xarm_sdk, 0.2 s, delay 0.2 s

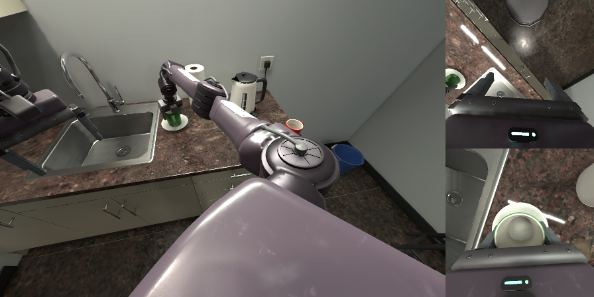R 714 -467 62, 32 -12 -94, -34 -94 0, 80. L 510 -45 314, 0 0 -100, 0 100 0, 110. Camera 101 -67 580, 36 -53 -77, -83 -56 0
right.set_servo_cartesian([714.2, -467.2, 62.1, -180.0, -20.0, -19.8])
right.set_gripper_position(615)
left.set_servo_cartesian([509.7, -45.5, 314.3, 179.9, -0.1, 180.0])
left.set_gripper_position(850)

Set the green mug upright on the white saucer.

right.set_servo_cartesian([714.0, -467.1, 62.2, -180.0, -19.9, -19.8])
right.set_gripper_position(790)
left.set_servo_cartesian([509.6, -45.5, 314.3, 179.9, -0.1, 180.0])
